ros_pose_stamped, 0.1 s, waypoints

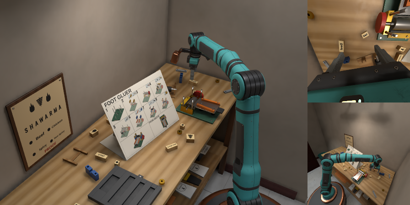R 596 -489 131, -1 0 -100, -26 97 0, 91. Base. Camera -43 1081 1110, 41 -70 -58, -86 -51 2
pose: {position: {x: 0.5957, y: -0.4894, z: 0.1305}, orientation: {x: 0.131, y: -0.991, z: -0.001, w: 0.003}}
gripper: {position: 0.0908}
base: {forward: 0.0000, left: 0.0000, turn_left: 0.000}

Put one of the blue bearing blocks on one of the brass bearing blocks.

pose: {position: {x: 0.6888, y: -0.5581, z: 0.1030}, orientation: {x: 0.139, y: -0.990, z: 0.002, w: 0.001}}
base: {forward: -0.0001, left: -0.0001, turn_left: 0.000}
